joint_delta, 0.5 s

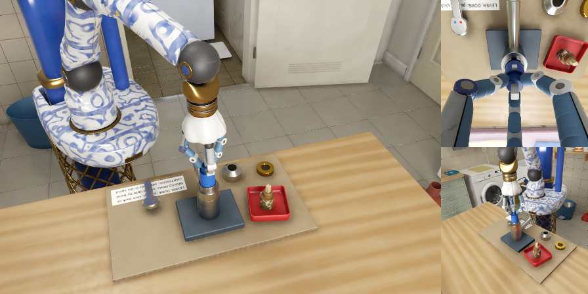R joints -2 27 10 81 -5 71 -26, 561 83 195, 2 1 -100, 78 63 2, 18, tips 0 -17 146, 15 9 146, -15 9 146. Torso joints 515. Camera 1063 -245 781, -60 44 -67, 60 80 -1

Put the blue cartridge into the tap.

R501504499515499481500485t500509496i489494495m513492493
